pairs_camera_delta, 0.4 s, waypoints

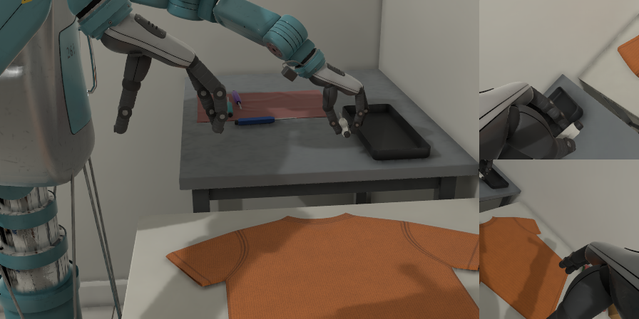R -87 -46 785, 3 92 38, 100 -5 6, 96, tips 15 -12 123, 21 106 124, 4 106 125. L 218 -67 1305, 13 92 38, -99 11 8, 14, tips 15 -31 125, 21 -59 125, 4 -60 125. Base. Camera 1330, -3 -92 -38

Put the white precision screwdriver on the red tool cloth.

R: position x=+0 y=+0 z=+0 | L: position x=-90 y=-53 z=+112 rotation rx=-0.2 ry=-2.8 rz=+1.9 grip=-14 thumb thumb_x=+2 thumb_y=-9 thumb_z=-2 index index_x=+0 index_y=+6 index_z=-2 middle middle_x=+0 middle_y=+2 middle_z=-1
